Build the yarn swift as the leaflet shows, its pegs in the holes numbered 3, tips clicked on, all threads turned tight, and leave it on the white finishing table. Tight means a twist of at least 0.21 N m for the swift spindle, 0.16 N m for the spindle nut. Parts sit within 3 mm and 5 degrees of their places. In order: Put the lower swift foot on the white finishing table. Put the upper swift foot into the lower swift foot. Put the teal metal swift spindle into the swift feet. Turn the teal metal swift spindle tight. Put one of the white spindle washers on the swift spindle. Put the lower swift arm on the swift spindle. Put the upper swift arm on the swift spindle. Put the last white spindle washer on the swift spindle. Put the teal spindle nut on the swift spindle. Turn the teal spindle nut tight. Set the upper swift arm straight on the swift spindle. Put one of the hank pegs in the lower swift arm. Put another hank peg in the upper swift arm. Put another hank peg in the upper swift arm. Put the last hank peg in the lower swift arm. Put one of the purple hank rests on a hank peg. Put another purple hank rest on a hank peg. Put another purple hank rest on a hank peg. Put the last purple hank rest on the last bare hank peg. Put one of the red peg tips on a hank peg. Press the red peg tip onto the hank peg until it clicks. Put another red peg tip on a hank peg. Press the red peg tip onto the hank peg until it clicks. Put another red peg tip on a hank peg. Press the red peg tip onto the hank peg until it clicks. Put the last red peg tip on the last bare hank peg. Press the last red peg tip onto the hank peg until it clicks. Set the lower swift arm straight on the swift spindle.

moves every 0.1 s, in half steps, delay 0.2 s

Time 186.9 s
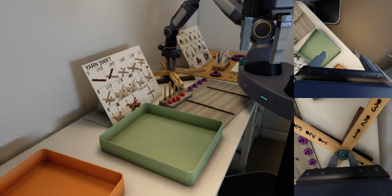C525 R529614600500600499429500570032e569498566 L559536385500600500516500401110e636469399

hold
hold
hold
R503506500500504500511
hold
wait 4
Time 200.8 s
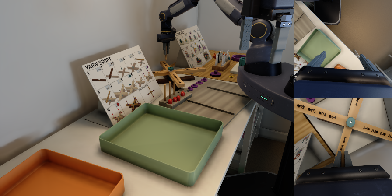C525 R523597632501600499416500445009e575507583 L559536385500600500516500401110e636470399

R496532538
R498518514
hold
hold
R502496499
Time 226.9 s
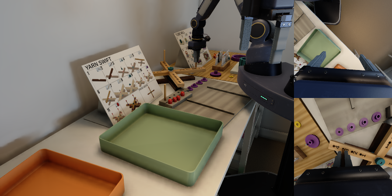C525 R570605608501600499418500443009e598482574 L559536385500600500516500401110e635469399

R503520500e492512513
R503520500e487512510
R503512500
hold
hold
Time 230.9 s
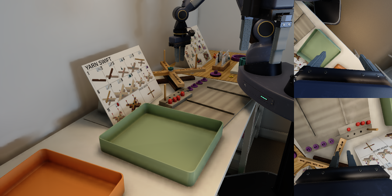C525 R534587548501600500419500441024e591476557 L559536385500600500516500401110e636469399

R448534404498498501500
R456538418
R462540433
R476538458
R486532475
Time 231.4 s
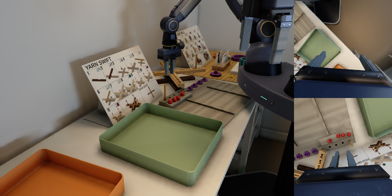C525 R519596522501600499420500441024e572485546 L559536385500600500516500401110e636469399

R496518491
hold
hold
hold
hold
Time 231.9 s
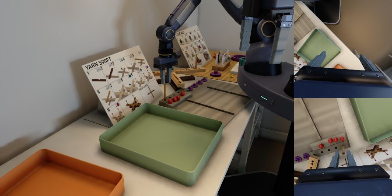C525 R515603516500600499420500441024e566490541 L559536385500600500516500401110e636469399

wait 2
R498504501
R495512504500498500500
R495524504
R498534501
R503546500
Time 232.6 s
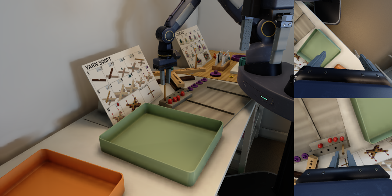C525 R514604516500600499420500440024e565491541 L559536385500600500516500401110e636469399

R503556500
R503558500
R501550502
R503538500
R503528500
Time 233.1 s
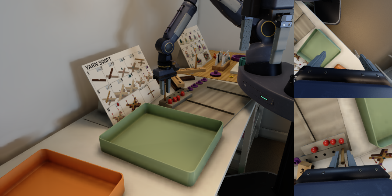C525 R514619516501600499420500440024e558499539 L559536385500600500516500401110e636469399

hold
R501502502
hold
R501500502500500500476
hold
R503498500
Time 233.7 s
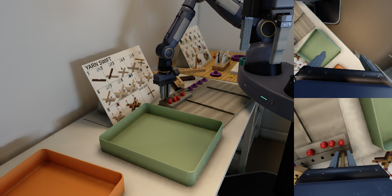C525 R514623516500600499420500440024e556501538 L559536385500600500516500401110e636469399

hold
hold
hold
hold
hold
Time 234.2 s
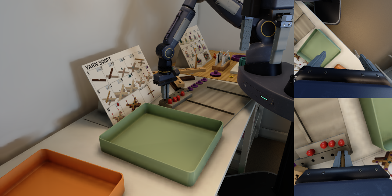C525 R514623516500600499420500440009e556501538 L559536385500600500516500401110e636469399

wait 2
R501482502e506494508
R501462502e516482511
R501442502e524468512
R502428503e531460511
R510420517e541454521
R521418537e553452533
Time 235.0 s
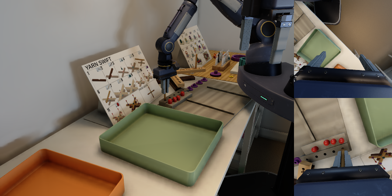C525 R514612516500600499420500440009e561495541 L559536385500600500516500401110e636469399

R533430563e558454544
R543446583e560458550
R548462597e561464551
R550478600e556474548
R552494601e551482544
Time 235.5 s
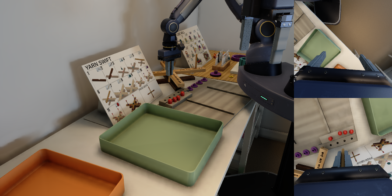C525 R522596531500600499420499440009e574485550 L559536385500600500516500401110e636469399

R551506597
R543522583
R532532566
R523536543
R514532522501500502500
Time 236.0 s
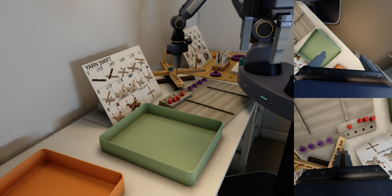C525 R534598555500600499420500440009e586480560 L559536385500600500516500401110e636469399

R506520508
hold
hold
hold
hold
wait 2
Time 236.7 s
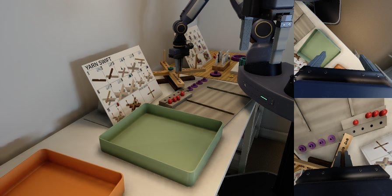C525 R536603560500600500420500440009e584483563 L559536385500600500516500401110e636469399

R502504499
R500510497
R500512497
R502512499
R502514499
R503516500
R502520499
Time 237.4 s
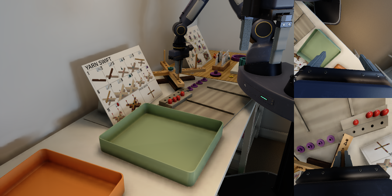C525 R536606559500600500420500440009e582484563 L559536385500600500516500401110e636469399

R502520499
R503512500
hold
hold
R500498500
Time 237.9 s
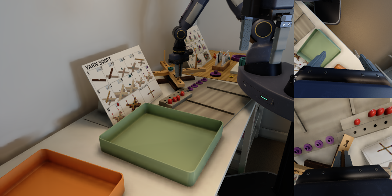C525 R536611559500600500420500440009e579486563 L559536385500600500516500401110e636469399

hold
R502498499500500500512
hold
hold
hold
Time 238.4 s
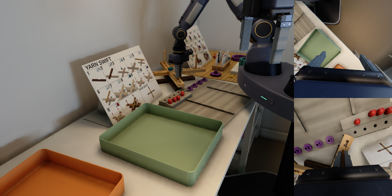C525 R536611559500600500420500440009e579486563 L559536385500600500516500401110e636469399

hold
hold
hold
hold
hold
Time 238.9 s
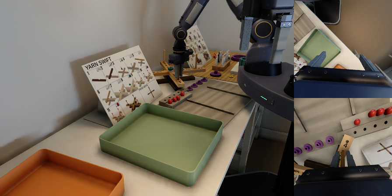C525 R536611559500600500420500440021e579486563 L559536385500600500516500401110e636469399

hold
R501478502
R501454502
R502430499
R503420498
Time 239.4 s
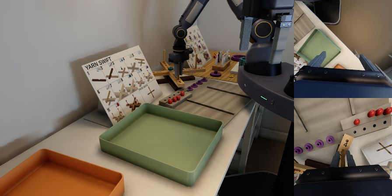C525 R536608559500600500420500440021e580486563 L559536385500600500516500401110e636469399

R505414504
R514420512500500500511
R546448538
R581482564
R596518578
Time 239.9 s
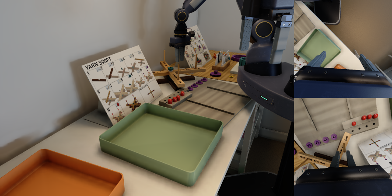C525 R538587561499600500420499440021e594476561 L559536385500600500516500401110e636469399

R596542578
R593558573
R593566573
R588572569
R581578564
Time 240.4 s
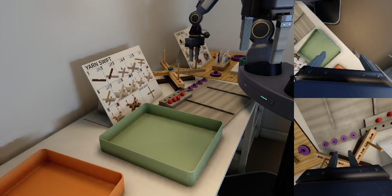C525 R564598582500600499420499440032e605474565 L559536385500600500516500401110e635469399

R568580554
R554572542
R536560528
R520544513
R509524506
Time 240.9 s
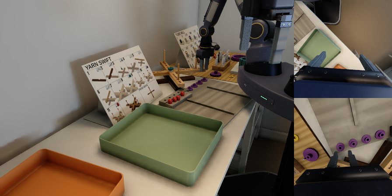C525 R580617595500600499420499440032e599485578 L559536385500600500516500401110e635469399

hold
hold
R502498499
hold
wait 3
R500510500
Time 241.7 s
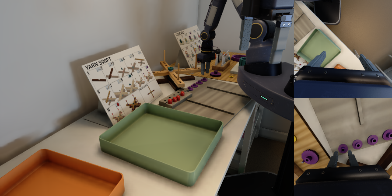C525 R581621596500600500420500440032e598487580 L559536385500600500516500401110e635469399

R500524500
R500532500
R503530500
R503524500
R502520499
R502510499
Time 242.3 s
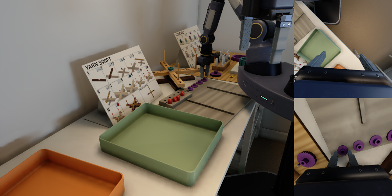C525 R581627596500600500420500440032e594492584 L559536385500600500516500401110e635469399

hold
hold
R503498500500500500468
hold
hold
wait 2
